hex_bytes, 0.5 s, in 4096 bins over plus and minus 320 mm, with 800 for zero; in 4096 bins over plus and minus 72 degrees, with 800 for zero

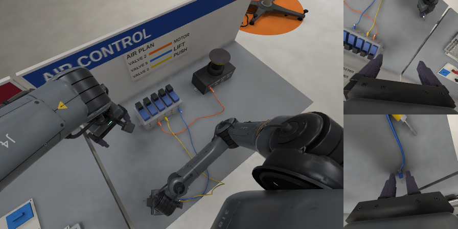R -92 868 -40, -33 94 -2, 4 -1 -100, 28. L -186 500 183, 0 100 0, -59 0 -80, 94. Base. Camera 896, 0 90 44, 100 0 0

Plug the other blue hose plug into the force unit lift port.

810801839807801801B28800800800800800800000800800800
